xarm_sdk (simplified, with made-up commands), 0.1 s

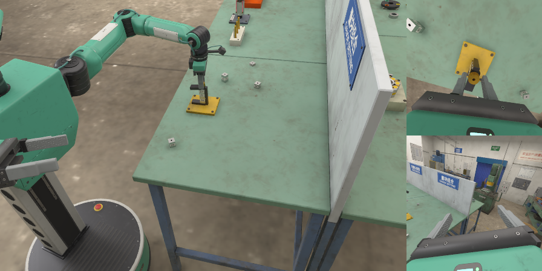R 500 -171 506, 76 65 -7, 62 -68 38, 110. L 398 604 127, 0 0 -100, 34 -94 0, 36. Base. Camera 935 -409 916, -35 63 -69, 90 43 -6
right.set_servo_cartesian([500.0, -171.4, 506.0, 100.7, -67.1, 120.9])
right.set_gripper_position(850)
left.set_servo_cartesian([397.6, 603.7, 127.3, -179.9, 0.1, 20.1])
left.set_gripper_position(277)
base.move(0.0, 0.0, 0.0)

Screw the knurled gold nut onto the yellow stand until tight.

right.set_servo_cartesian([500.1, -171.4, 505.9, 100.5, -67.1, 121.1])
left.set_servo_cartesian([398.0, 604.0, 127.7, -179.9, 0.1, 48.6])
